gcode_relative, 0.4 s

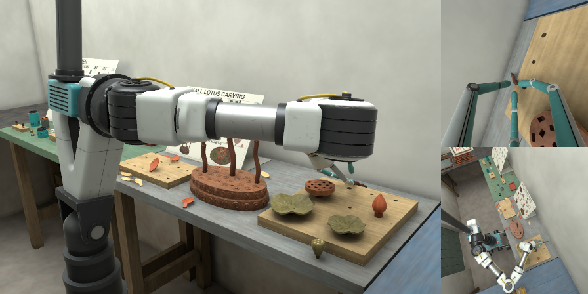R 705 -302 71, 78 -6 -63, -62 13 -78, 20, tips 0 -17 200, 14 8 200, -14 8 200. Base. Camera -327 -885 543, 63 71 -31, 74 -67 -4

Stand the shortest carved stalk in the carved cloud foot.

G91 G1 X2.3 Y-0.7 Z-2.3 A0.0 B0.0 C0.0 S20.4
